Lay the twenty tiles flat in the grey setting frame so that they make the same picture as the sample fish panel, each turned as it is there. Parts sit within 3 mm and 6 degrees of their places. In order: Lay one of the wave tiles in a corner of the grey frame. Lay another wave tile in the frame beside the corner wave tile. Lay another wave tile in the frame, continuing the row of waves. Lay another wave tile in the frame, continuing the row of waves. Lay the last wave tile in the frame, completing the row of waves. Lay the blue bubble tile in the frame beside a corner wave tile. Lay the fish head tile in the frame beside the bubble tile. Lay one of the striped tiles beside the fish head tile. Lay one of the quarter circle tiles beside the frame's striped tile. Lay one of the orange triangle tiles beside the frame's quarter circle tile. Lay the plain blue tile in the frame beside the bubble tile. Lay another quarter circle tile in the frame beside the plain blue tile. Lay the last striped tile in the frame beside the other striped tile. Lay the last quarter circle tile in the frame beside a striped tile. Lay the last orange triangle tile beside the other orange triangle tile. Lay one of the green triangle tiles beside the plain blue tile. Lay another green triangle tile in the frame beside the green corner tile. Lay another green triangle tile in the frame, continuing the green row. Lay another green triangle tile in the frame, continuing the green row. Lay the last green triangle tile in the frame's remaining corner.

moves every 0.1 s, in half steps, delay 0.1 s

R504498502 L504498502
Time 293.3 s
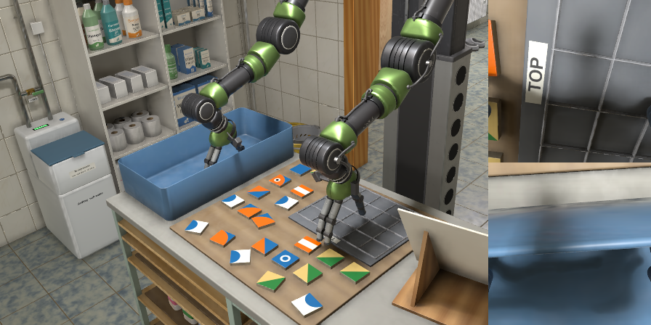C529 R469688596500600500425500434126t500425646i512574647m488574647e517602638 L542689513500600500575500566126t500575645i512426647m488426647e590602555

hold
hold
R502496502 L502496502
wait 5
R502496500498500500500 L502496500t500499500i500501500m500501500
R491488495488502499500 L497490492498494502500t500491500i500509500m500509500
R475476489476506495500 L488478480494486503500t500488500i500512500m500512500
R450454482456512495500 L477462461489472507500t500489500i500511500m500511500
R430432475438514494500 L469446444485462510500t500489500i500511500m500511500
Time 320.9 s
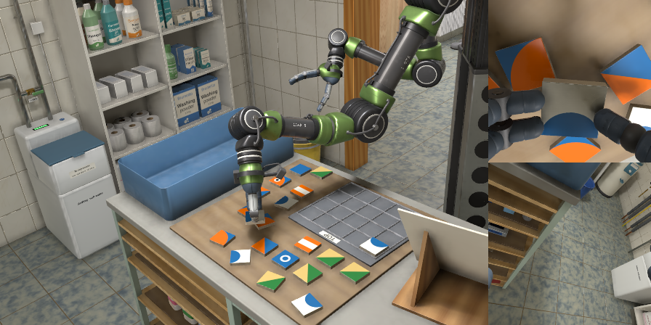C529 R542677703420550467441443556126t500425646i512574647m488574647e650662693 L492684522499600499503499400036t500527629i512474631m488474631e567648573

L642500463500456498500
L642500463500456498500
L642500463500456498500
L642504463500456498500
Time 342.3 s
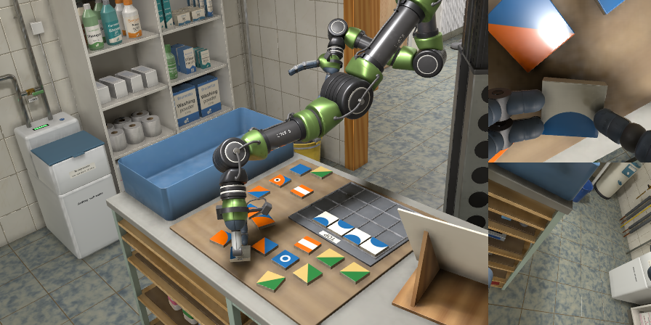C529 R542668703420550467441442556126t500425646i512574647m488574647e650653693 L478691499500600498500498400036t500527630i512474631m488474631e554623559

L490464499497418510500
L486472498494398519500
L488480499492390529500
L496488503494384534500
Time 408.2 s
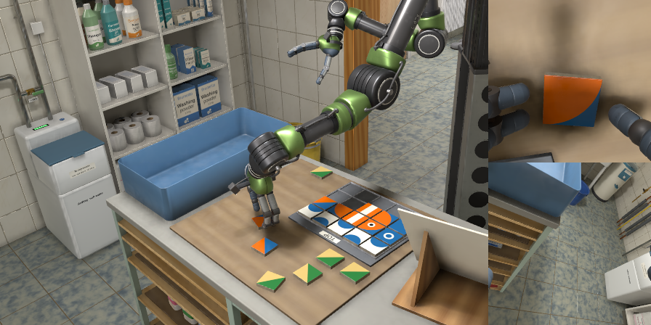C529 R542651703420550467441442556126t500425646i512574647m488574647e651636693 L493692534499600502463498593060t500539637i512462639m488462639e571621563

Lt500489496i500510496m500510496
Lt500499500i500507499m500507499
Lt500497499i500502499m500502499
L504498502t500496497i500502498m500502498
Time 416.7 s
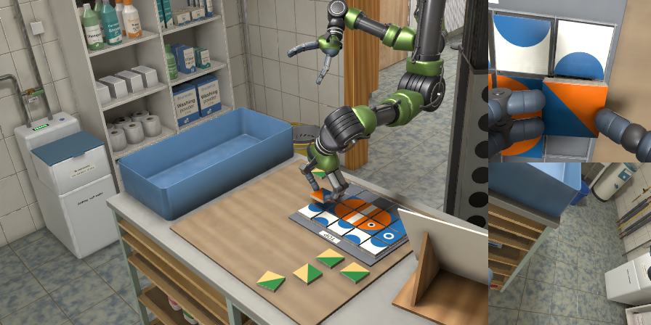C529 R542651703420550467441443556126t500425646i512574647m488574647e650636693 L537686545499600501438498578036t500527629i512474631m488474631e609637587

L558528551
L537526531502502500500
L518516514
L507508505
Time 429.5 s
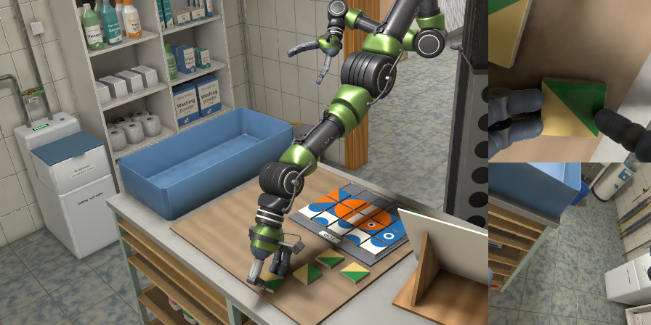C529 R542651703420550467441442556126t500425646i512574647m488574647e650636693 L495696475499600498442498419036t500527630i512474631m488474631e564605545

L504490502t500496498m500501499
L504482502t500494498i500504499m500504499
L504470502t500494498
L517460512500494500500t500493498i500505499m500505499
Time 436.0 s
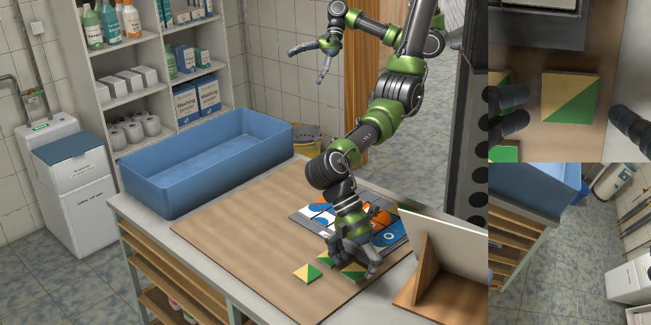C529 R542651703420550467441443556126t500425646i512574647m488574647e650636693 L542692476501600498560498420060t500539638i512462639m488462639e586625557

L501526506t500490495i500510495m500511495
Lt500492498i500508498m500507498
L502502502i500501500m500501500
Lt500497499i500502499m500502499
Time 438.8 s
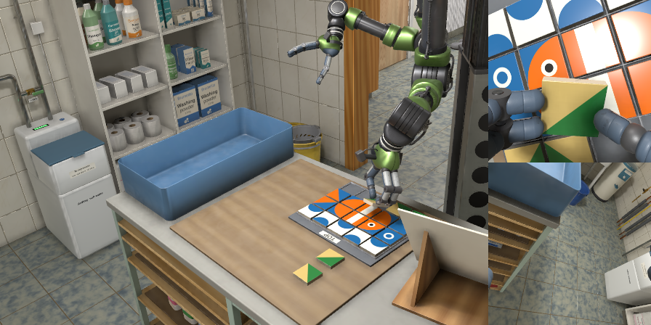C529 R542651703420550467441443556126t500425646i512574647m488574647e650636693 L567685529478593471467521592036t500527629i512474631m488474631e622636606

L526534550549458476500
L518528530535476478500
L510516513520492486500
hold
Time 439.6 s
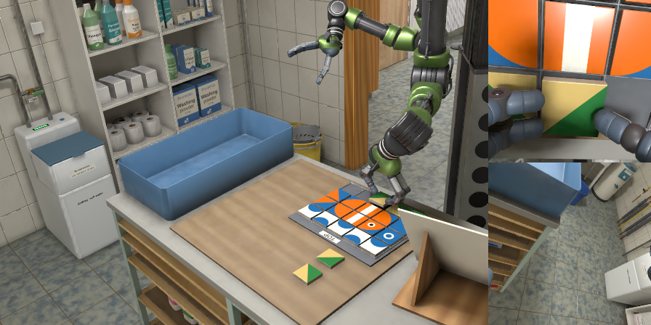C529 R542651703420550467441443556126t500425646i512574647m488574647e650636693 L573691541499600502439498580036t500527629i512474631m488474631e621636604

L504514500
L504520500
L504518500
hold
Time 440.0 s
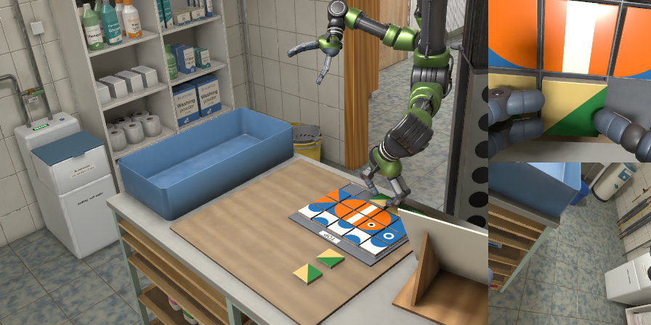C529 R542651703420550467441443556126t500425646i512574647m488574647e650636693 L573693541498600502440498580036t500527629i512474631m488474631e621636604

hold
hold
L502502500t500496498i500503499m500503499
L502498500t500499500i500501500m500501500
L502496500t500502500i500498500m500498500
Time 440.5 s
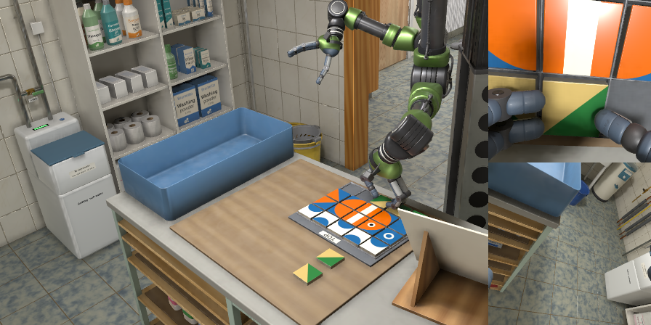C529 R542651703420550467441443556126t500425646i512574647m488574647e650636693 L574694541499600501440498580036t500527629i512474630m488474630e621636604

L502494500t500503500i500497500m500497500
L502488500500500500500t500505500i500495500m500495500
L500482500498502502500t500511509i500488509m500488509
L498472498489504509500i500490509m500490509
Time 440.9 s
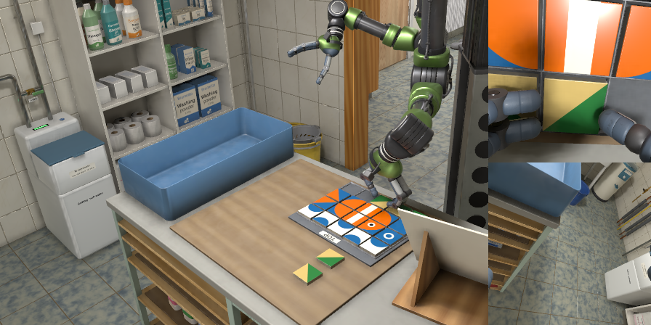C529 R542651703420550467441443556126t500425646i512574647m488574647e650636693 L574693540499600501440498580044t500531630i512470631m488471631e621636604

L493464491476512517500t500507507i500493507m500493507
L477456473459532525500
L457454452446554528500
L434462429439578521500
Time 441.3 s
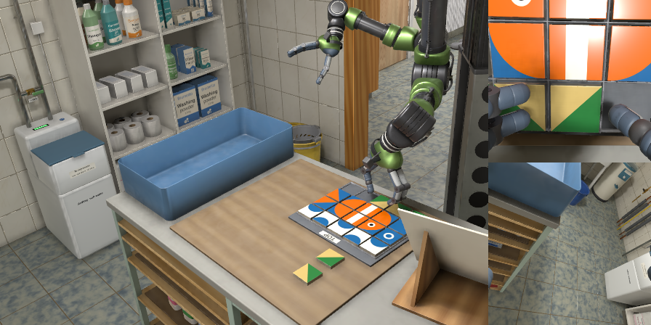C529 R542651703420550467441442556126t500425646i512574647m488574647e650636693 L571687537487598486449506586062t500540639i512461640m488461640e622636608

L420474414437596508500
L413484407436606492500
L411488404438608478500
L412490409442608467500
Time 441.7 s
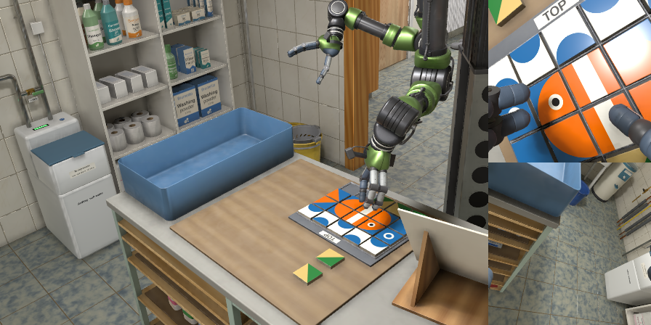C529 R542651703420550467441443556126t500425646i512574647m488574647e650636693 L557682522468587463501539592062t500540639i512461640m488461640e620637601

L416492411447606457500
L420496416456606448500
L423500418465606443500
L425504420475608439500
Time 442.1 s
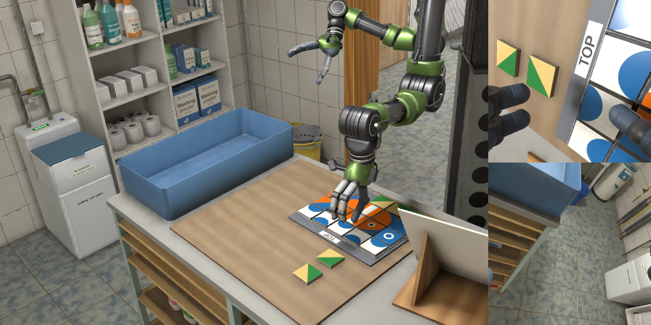C529 R542651703420550467441443556126t500425646i512574647m488574647e650636693 L542681506465584459564554555062t500540639i512461640m488461640e609637585

L429506423484608436500
L432506427496608435500
L436508432506608434500
L442510434518608438500
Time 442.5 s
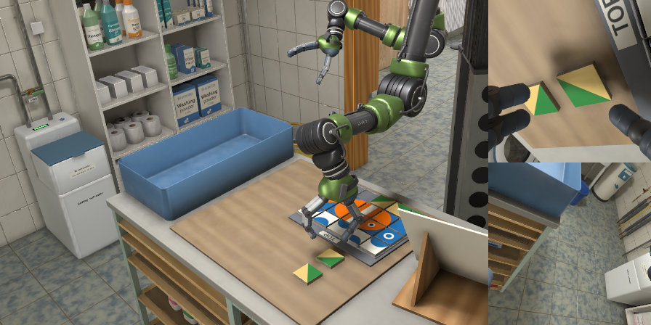C529 R542651703420550467441443556126t500425646i512574647m488574647e650636693 L529683493475593472597524496062t500540639i512461640m488461640e591631570

L445516437527606443500
L450522444526598455500
L457530452520588470500
L470534466510568485500
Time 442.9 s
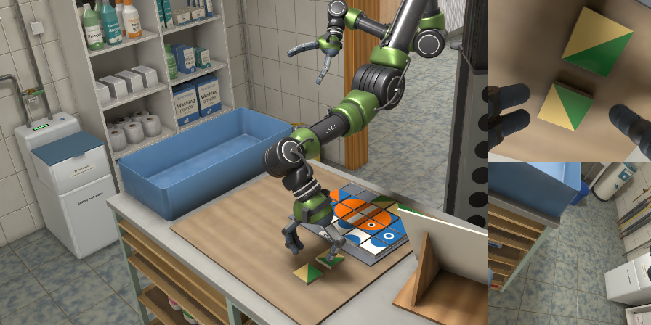C529 R542651703420550467441443556126t500425646i512574647m488574647e650636693 L519687483498600495580499439062t500540639i512461640m488461640e572617554

L483532478505546495500
L493520491500524500500
hold
hold
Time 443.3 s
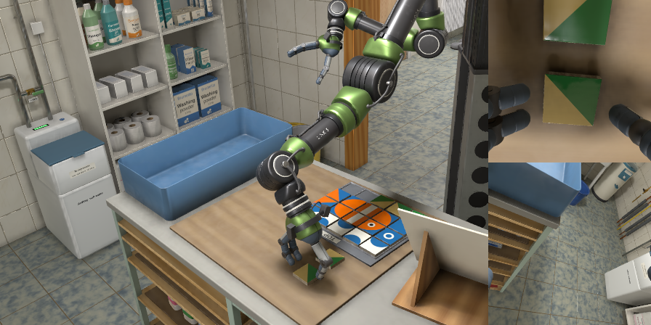C529 R542651703420550467441442556126t500425646i512574647m488574647e650636693 L516692479502600499560498420062t500540639i512461640m488461640e566610548

L502500500
hold
hold
L502514502t500495494i500504494m500504494
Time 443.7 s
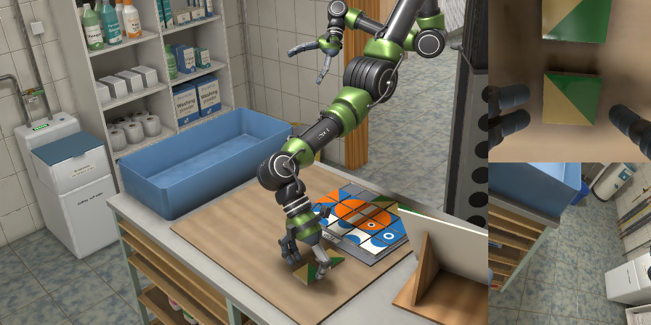C529 R542651703420550467441443556126t500425646i512574647m488574647e650636693 L516692479501600498560498420062t500540639i512461640m488461640e566610548

L502528502t500488491i500512491m500512491
L502526502t500488492i500512492m500512492
Lt500490496i500510496m500510496
L502500500500500502500t500493499i500506499m500506499
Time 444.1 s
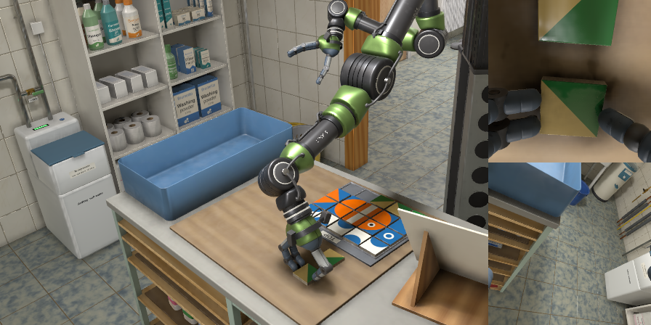C529 R542651703420550467441442556126t500425646i512574647m488574647e650636693 L516696479502600498560498420040t500529630i512472631m488472631e564607547

Lt500497499i500502499m500502499
L506498503t500497498i500502499m500502499
L504492502i500503498m500503498
L504482502t500494497i500505498m500505498
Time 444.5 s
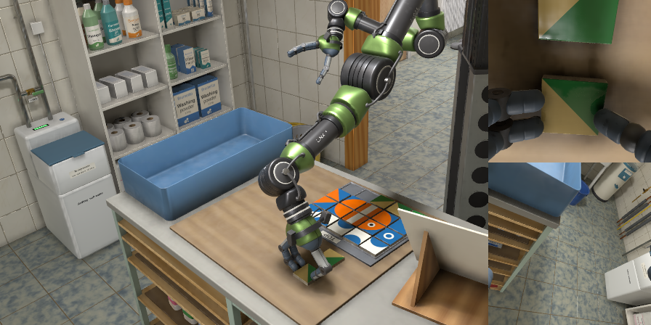C529 R542651703420550467441443556126t500425646i512574647m488574647e650636693 L516696479501600498560498420036t500527630i512474631m488474631e564607547

L503472504
L512460516
L524454533t500492497i500506498m500506498
L541452559
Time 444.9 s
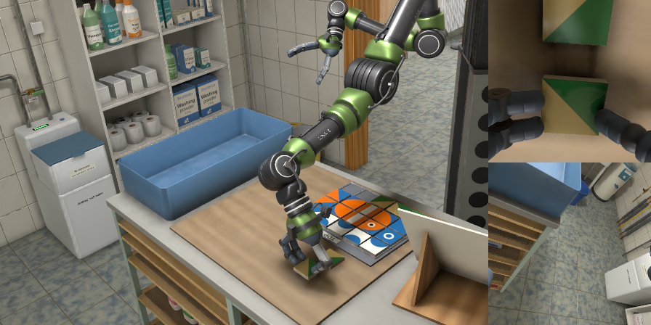C529 R542651703420550467441442556126t500425646i512574647m488574647e650636693 L516691480501600498560498420036t500527629i512474631m488474631e567611549

L556460583
L570472603
L577482614
L580490619
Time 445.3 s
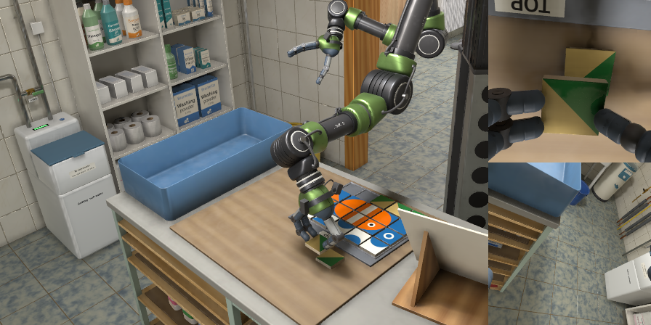C529 R542651703420550467441443556126t500425646i512574647m488574647e650636693 L526685494500600498560498420036t500527629i512474631m488474631e579625562

L580496621
L580498621
L580500621
L580500619
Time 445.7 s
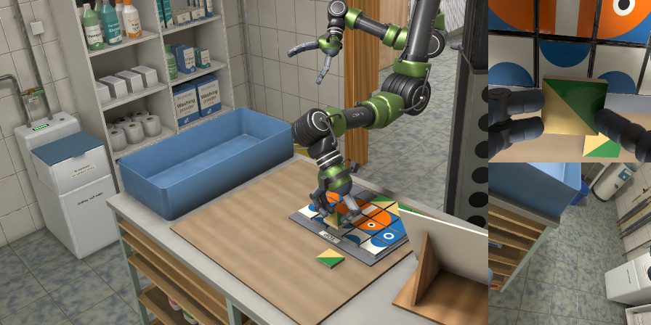C529 R542651703420550467441443556126t500425646i512574647m488574647e650636693 L539684514500600498560498420036t500527629i512474631m488474631e596634578

L582500619502498498500
L582504619
L580508617
L572518606
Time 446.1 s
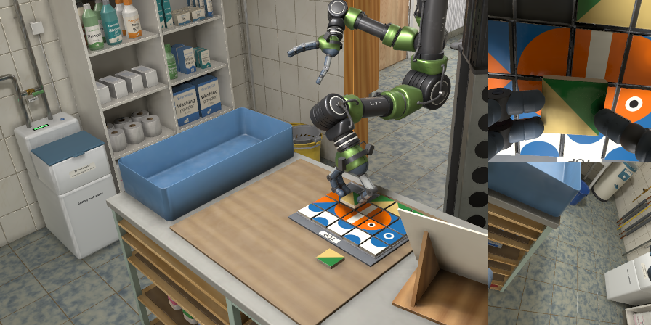C529 R542651703420550467441443556126t500425646i512574647m488574647e650636693 L553684535501600498561498420036t500527629i512474631m488474631e614637592

L563526590
L546532566
L533534546
L517524524
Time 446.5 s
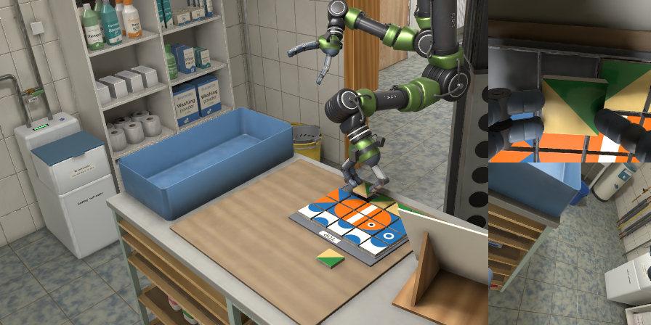C529 R542651703420550467441443556126t500425646i512574647m488574647e650636693 L563689550501600498561498421036t500527629i512474631m488474631e630636599

hold
hold
hold
L498506498
L498514498
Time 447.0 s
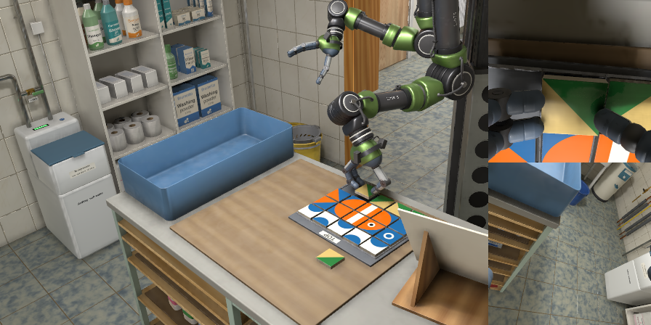C529 R542651703420550467441443556126t500425646i512574647m488574647e650636693 L565691552501600499561498421036t500527629i512474631m488474631e633635600

L498518498500502502500
L500516500
hold
L502504500500500500500
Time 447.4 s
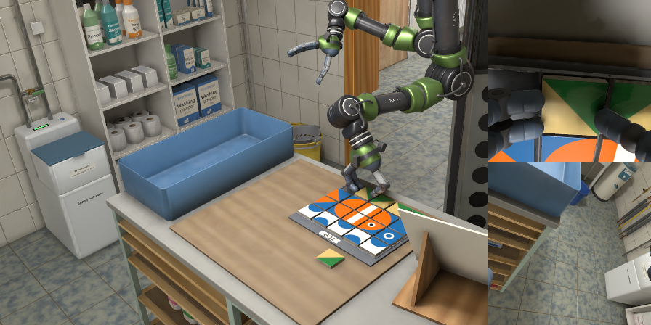C529 R542651703420550467441443556126t500425646i512574647m488574647e650636693 L564694552501600499560499420036t500527629i512474631m488474631e633635600

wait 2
L502500500t500494498i500505499m500505499
L502496500t500498499i500502499m500502499
L502494500t500501500i500499500m500499500
L502492500t500502500i500498500m500498500
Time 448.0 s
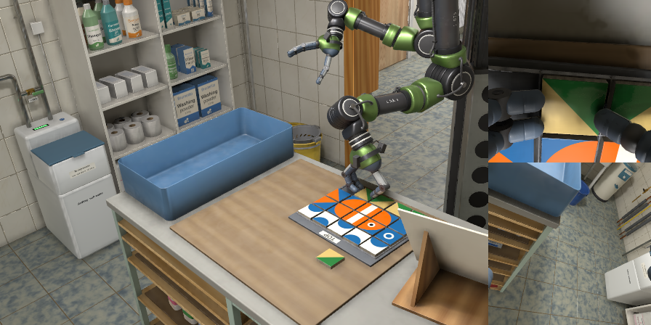C529 R542651703420550467441443556126t500425646i512574647m488574647e650636693 L564694552501600499560498420036t500527629i512474631m488474631e633635600

L502488500t500504500i500496500m500496500
L500480498t500510506i500490506m500490506
L492468483t500509509i500492508m500492508
L480456463t500508508i500494507m500493507
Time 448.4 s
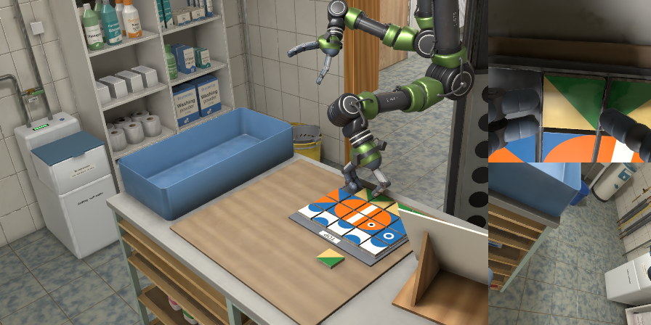C529 R542651703420550467441443556126t500425646i512574647m488574647e650636693 L564692551501600499560499420050t500534633i512467634m488467634e633635600

L464454433t500505504i500496504m500496504
L449460407500498500500
L436472383
L431482371
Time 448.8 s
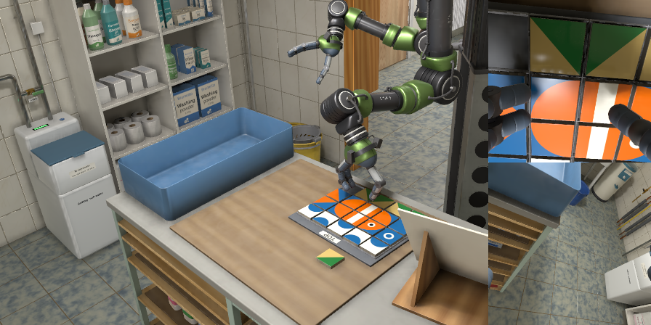C529 R542651703420550467441443556126t500425646i512574647m488574647e650636693 L557684540501600499561499420061t500540639i512462640m488461640e624637597

L428490364
L428496364498498500500
L428502364
L429510368
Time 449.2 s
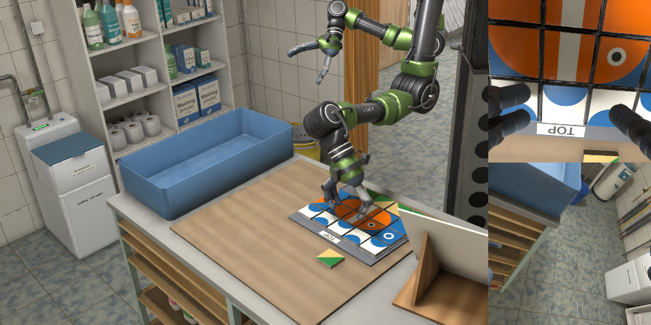C529 R542651703420550467441443556126t500425646i512574647m488574647e650636693 L544683516501600499561499421062t500540639i512461640m488461640e604636584

L434520379
L442530396
L459538424498498502500
L474540450
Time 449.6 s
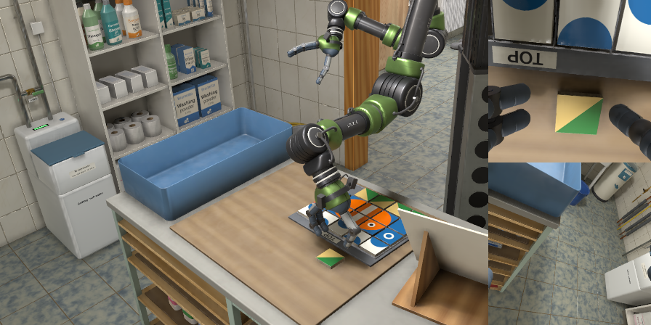C529 R542651703420550467441443556126t500425646i512574647m488574647e650636693 L533687495502600499562499421062t500540639i512461640m488461640e588630568

L487528476
hold
hold
hold
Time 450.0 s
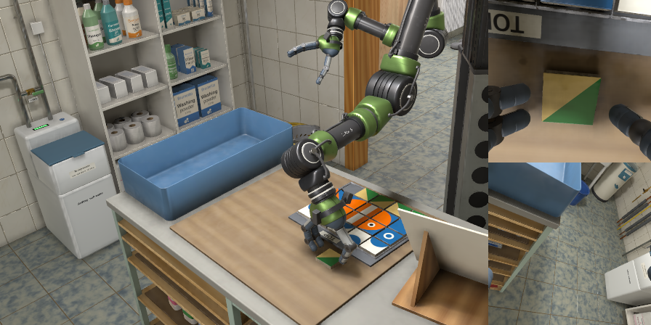C529 R542651703420550467441442556126t500425646i512574647m488574647e650636693 L530692490501600499562498422062t500540639i512461640m488461640e582626563

hold
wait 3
L504498502
hold
hold
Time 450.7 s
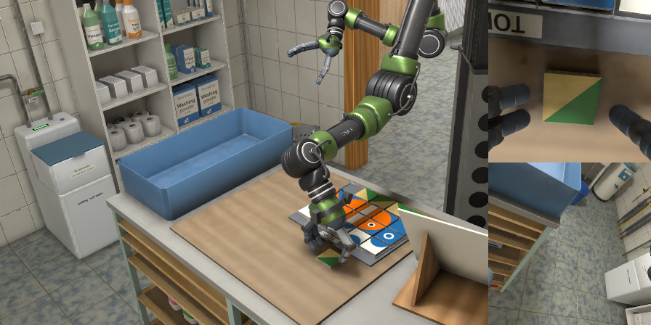C529 R542651703420550467441442556126t500425646i512574647m488574647e650636693 L530692490501600499562498422062t500540639i512461640m488461640e583626563

hold
L502514502t500495494i500504494m500504494
L501528504t500488491i500512491m500512491
L501528504t500488492i500511492m500512492
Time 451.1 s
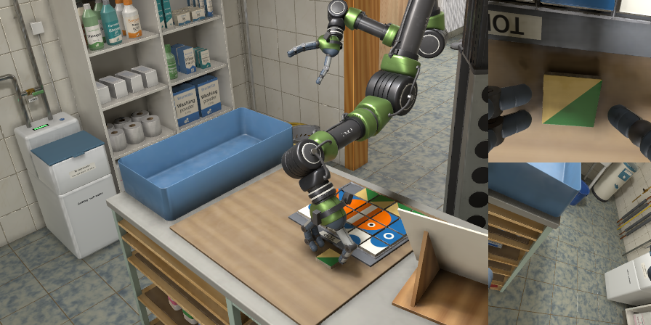C529 R542651703420550467441442556126t500425646i512574647m488574647e650636693 L530693491501600499562498422056t500537636i512464637m488464637e583626563

Lt500490496i500510496m500510496
Lt500493499i500507499m500507499
Lt500494499i500501499m500501499
L504496502t500499499i500501499m500501499
